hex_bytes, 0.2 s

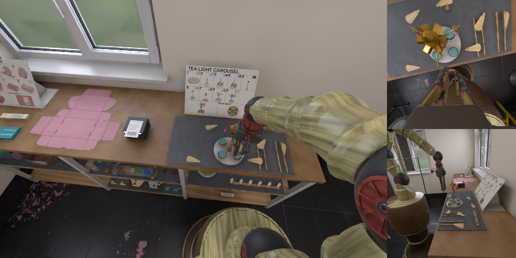R 205 670 351, 2 100 2, 96 -1 -28, 15. Base. Camera 865, 0 82 57, 100 0 0

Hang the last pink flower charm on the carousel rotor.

8096D778F80C80C822FF5800800800
